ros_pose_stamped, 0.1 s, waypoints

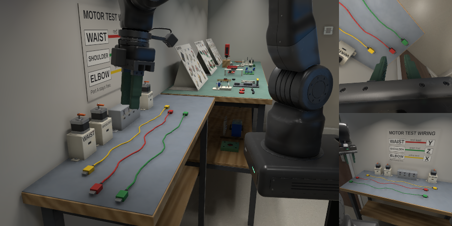R 480 167 210, 11 9 -99, -62 78 0, 35. Camera 332 744 362, 10 -95 -29, -99 -10 -1
pose: {position: {x: 0.4804, y: 0.1672, z: 0.2099}, orientation: {x: -0.328, y: 0.942, z: 0.025, w: 0.065}}
gripper: {position: 0.0351}

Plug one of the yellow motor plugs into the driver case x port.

pose: {position: {x: 0.5541, y: 0.1344, z: 0.1499}, orientation: {x: -0.440, y: 0.892, z: 0.045, w: 0.089}}
